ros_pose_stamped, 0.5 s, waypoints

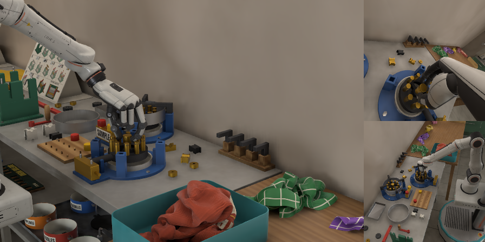R 560 -53 907, 1 -3 -100, 48 -88 3, 34, tips 21 39 176, 34 95 178, 9 94 178, -14 57 94, -30 55 85. Base. Camera -455 -1437 1513, 64 70 -31, 74 -68 -1
pose: {position: {x: 0.5598, y: -0.0526, z: 0.9068}, orientation: {x: 0.969, y: 0.246, z: 0.003, w: 0.016}}
gripper: {position: 0.0340}
thumb: {thumb_x: 0.0213, thumb_y: 0.0392, thumb_z: 0.1761}
index: {index_x: 0.0339, index_y: 0.0946, index_z: 0.1779}
middle: {middle_x: 0.0093, middle_y: 0.0944, middle_z: 0.1779}
ring: {ring_x: -0.0139, ring_y: 0.0571, ring_z: 0.0937}
little: {little_x: -0.0303, little_y: 0.0554, little_z: 0.0845}
base: {forward: 0.0000, left: 0.0000, turn_left: 0.000}

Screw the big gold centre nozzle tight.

pose: {position: {x: 0.5584, y: -0.0535, z: 0.9072}, orientation: {x: 0.881, y: 0.473, z: 0.011, w: 0.015}}
gripper: {position: 0.0344}
thumb: {thumb_x: 0.0215, thumb_y: 0.0391, thumb_z: 0.1762}
index: {index_x: 0.0338, index_y: 0.0950, index_z: 0.1779}
middle: {middle_x: 0.0093, middle_y: 0.0943, middle_z: 0.1779}
ring: {ring_x: -0.0140, ring_y: 0.0576, ring_z: 0.0932}
little: {little_x: -0.0300, little_y: 0.0555, little_z: 0.0845}
